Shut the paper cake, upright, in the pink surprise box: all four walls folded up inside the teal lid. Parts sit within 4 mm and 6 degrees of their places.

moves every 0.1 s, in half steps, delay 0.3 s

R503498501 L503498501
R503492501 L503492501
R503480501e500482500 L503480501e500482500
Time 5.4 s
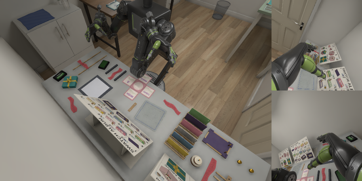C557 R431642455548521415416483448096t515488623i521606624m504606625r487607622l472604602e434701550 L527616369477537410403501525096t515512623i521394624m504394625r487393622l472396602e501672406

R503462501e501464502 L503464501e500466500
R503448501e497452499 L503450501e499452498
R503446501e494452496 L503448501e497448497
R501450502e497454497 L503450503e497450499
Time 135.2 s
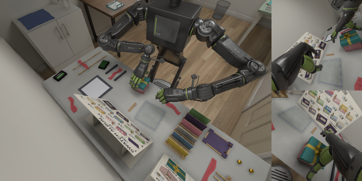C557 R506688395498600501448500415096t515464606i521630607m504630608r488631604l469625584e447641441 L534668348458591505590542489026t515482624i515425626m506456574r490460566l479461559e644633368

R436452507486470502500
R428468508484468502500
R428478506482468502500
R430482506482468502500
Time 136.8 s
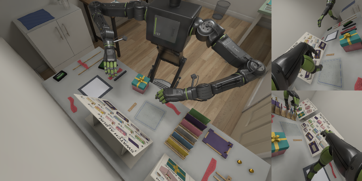C557 R463662396505594467513466407096t515464606i521630607m504631608r488631604l469625583e427621504 L533668348458591505590542489026t515482624i515425626m506456574r490460566l479461559e644633368

hold
hold
hold
hold
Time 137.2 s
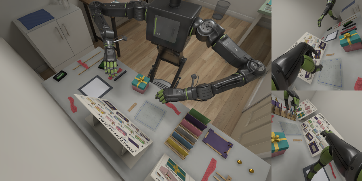C557 R463662396505594466513466407096t515464606i521630607m504631608r488631604l469625583e427621504 L534668348458591505590542489026t515482624i515425626m506456574r490460566l479461559e644633368

R500498502
hold
hold
hold
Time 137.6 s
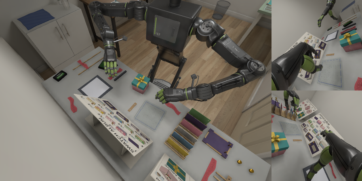C557 R463662396505594466513466407096t515464606i521630607m504631608r488631604l469625583e427621504 L534668348458591505590542489026t515482624i515425626m506456574r490460566l479461559e644633368

hold
hold
hold
hold
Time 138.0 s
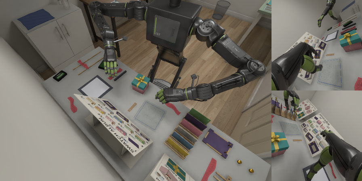C557 R463662396505594466513466407096t515464606i521630607m504631608r488631604l469625583e427621504 L534668348458591505590542489026t515482624i515425626m506456574r490460566l479461559e644633368

done
